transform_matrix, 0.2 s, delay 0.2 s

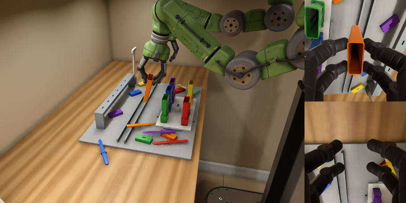R 508 -304 139, 0 0 -100, -100 0 0, 32, tips 18 -24 147, 18 24 146, -18 24 147, -18 -24 147. L 503 56 178, 22 -4 -97, 96 18 21, 15, tips 18 15 146, 18 -15 146, -18 -15 147, -18 15 146. Base. Camera 297 866 549, 21 -85 -49, -97 -24 0
right matrix: 0.000 -1.000 -0.003 0.508 -1.000 0.000 0.003 -0.304 -0.003 0.003 -1.000 0.139; gripper: 0.032; thumb: 0.018 -0.024 0.147; index: 0.018 0.024 0.146; middle: -0.018 0.024 0.147; ring: -0.018 -0.024 0.147
left matrix: -0.170 0.960 0.222 0.503 0.983 0.182 -0.035 0.056 -0.074 0.212 -0.974 0.178; gripper: 0.015; thumb: 0.018 0.015 0.146; index: 0.018 -0.015 0.146; middle: -0.018 -0.015 0.147; ring: -0.018 0.015 0.146
base: 0.000 0.000 0.000

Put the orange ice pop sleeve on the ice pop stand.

right matrix: 0.000 -1.000 -0.001 0.508 -1.000 0.000 0.002 -0.304 -0.002 0.001 -1.000 0.140; gripper: 0.033; index: 0.018 0.024 0.147
left matrix: -0.006 0.947 0.321 0.414 1.000 0.006 0.000 0.028 -0.002 0.321 -0.947 0.229; gripper: 0.000; thumb: 0.018 0.000 0.139; index: 0.018 0.009 0.135; middle: -0.018 0.009 0.136; ring: -0.018 -0.007 0.136
